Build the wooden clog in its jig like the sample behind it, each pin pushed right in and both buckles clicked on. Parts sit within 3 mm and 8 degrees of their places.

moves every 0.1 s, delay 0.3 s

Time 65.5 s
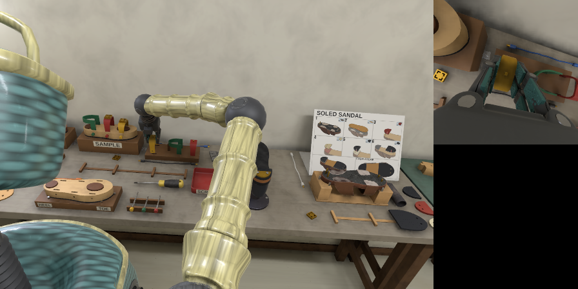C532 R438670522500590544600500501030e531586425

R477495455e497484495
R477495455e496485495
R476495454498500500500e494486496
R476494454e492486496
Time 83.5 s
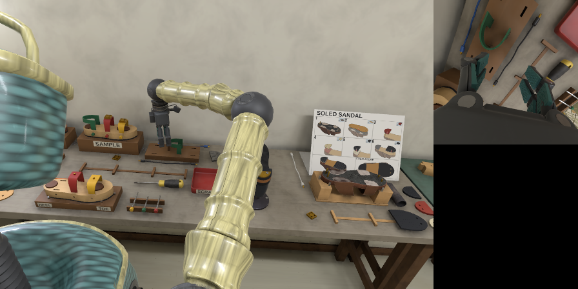C532 R459666517504600504521503402073e533587425

R511502512499506501500
R505501506
hold
R499499499501500500500
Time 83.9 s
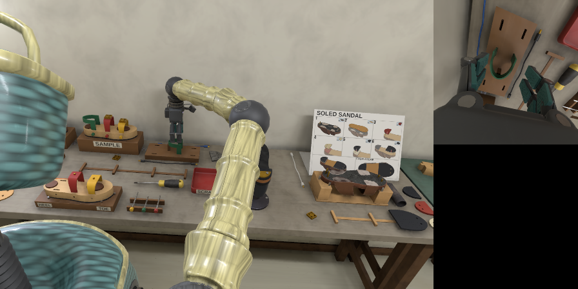C532 R469668528500600500501500400073e531592427

hold
hold
hold
hold
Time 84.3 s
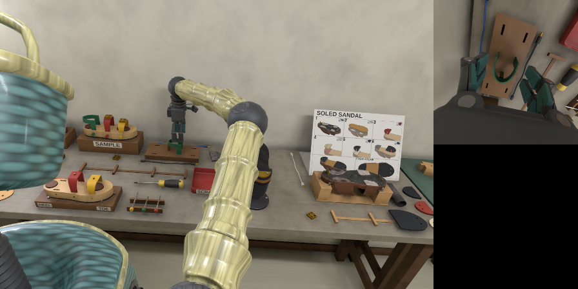C532 R469668529500600501501501400073e532592427

R501505500499501500493
R502511500
R501515500
R500515500
R499513499
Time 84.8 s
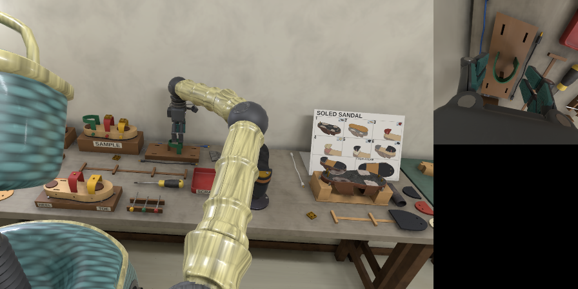C532 R470670529500600500500500400069e531593427

R499511499
R500506500
hold
hold
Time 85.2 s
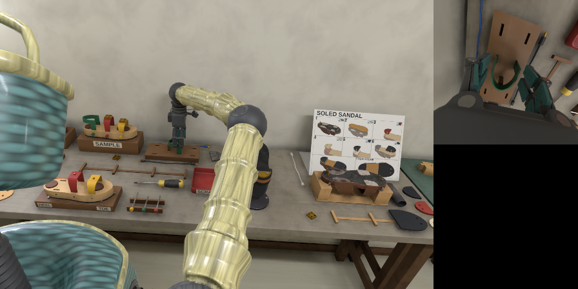C532 R469676529500600500500500400066e531596428

R499499499500500500460
R500500499500500500460
R500500500500500500460
R500499500500500500460
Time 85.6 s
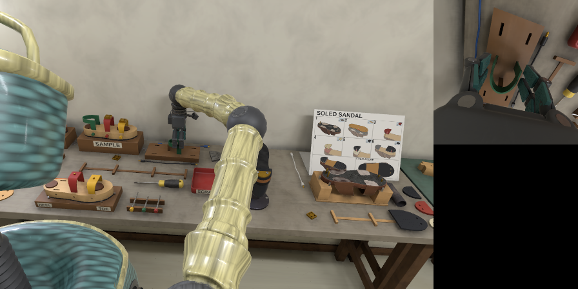C532 R470677529500600500500500400063e531596428

R499499500500500500490
R500500500500500500490
R500500500500500500490
hold
hold
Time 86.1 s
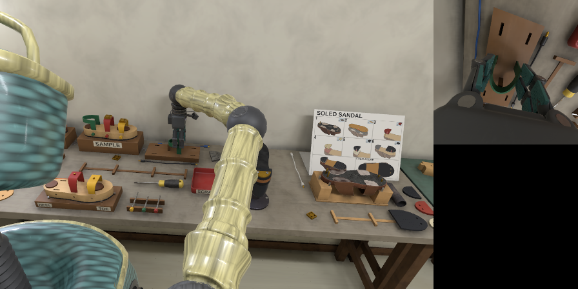C532 R470677529500600500500500400053e531596428

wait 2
R499493499e502500500
R499487499
R500485500
R499485499
R493485494
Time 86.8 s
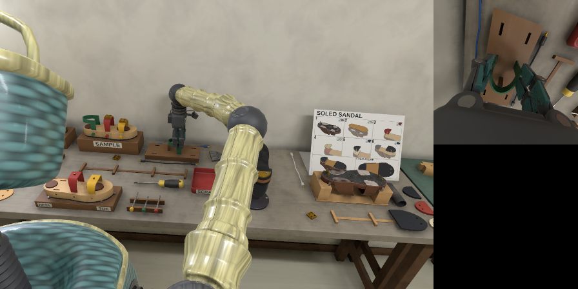C532 R470674529500600500500500400053e532595428

R485485488
R475481481
R467478475e498482495
R464476472e496482495
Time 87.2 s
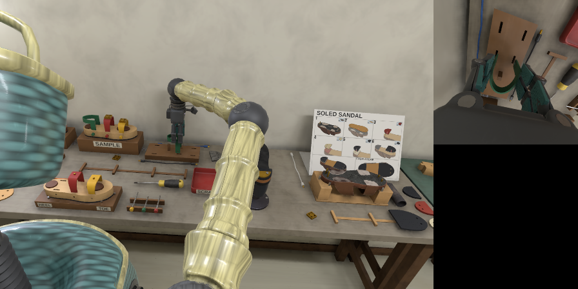C532 R467668526500600500500500400053e532591427

R463475471e494481495
R463475471e492480495
R462476470e490480495
R462477470e489481495
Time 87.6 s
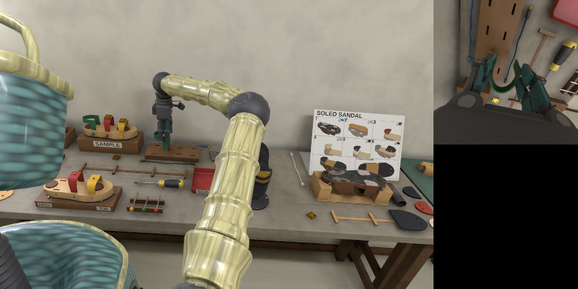C532 R452658514500600500500500400053e530582424

R461480470e487483496
R460484469e485485497
R459489468e484487498
R459492468e482489499
